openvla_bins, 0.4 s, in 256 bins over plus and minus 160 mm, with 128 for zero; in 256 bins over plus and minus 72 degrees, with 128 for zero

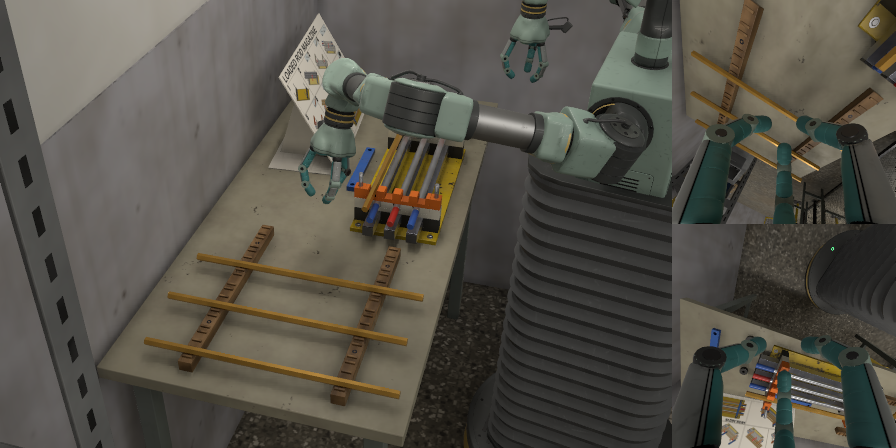R 469 -377 2032, 0 81 59, -43 53 -73, 46, tips 0 -31 147, 27 15 147, -27 16 147. L -26 -65 1701, -20 91 38, 68 -15 72, 33, tips 0 25 146, 21 -13 146, -21 -12 146. Base. Camera 1119, 0 -81 -58

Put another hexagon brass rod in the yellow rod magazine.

128 128 128 128 128 128 83 128 128 128 128 128 128 128 128 128 110 193 132 122 96 110 60 128 128 128 128 128 128 128 128 128 128 128 128
